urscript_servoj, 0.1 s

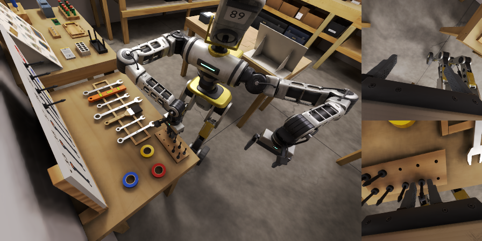R joints 90 13 -107 107 84 -73 -71, 344 3 38, 0 0 -100, -26 -97 0, 26. L joints 34 106 -24 126 107 -90 28, 286 392 212, 0 0 -100, 0 -100 0, 110. Torso joints 335. Base. Camera 752 215 760, -56 -25 -79, -57 81 16
servoj([1.5669, 0.2339, -1.8762, 1.8636, 1.4722, -1.2828, -1.2321]) # right
rq_move(195) # right
servoj([0.5919, 1.8587, -0.4255, 2.1995, 1.8723, -1.5771, 0.4892]) # left
rq_move(0) # left
set_torso([0.335])
set_base([0.000, 0.000, 0.0000])

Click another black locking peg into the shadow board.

servoj([1.5642, 0.2365, -1.8767, 1.8637, 1.4713, -1.2801, -1.2348]) # right
rq_move(255) # right
